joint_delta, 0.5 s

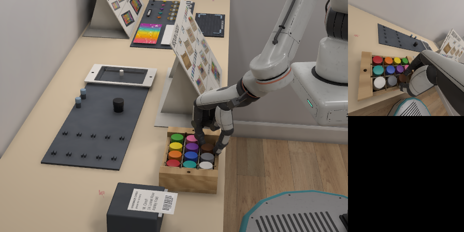R joints -47 28 108 -67 70 111, 519 284 60, 5 -2 -100, 63 -78 5, 15, tips 21 41 176, 21 92 179, 9 62 96, -14 58 86, -30 57 77. Torso joints 523. Base. Camera 801 1549 859, -13 -86 -49, -99 13 2

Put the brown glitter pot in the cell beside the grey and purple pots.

R499501500499501501509t500492500i499504500m500500500r500500500l501500500 B500500500
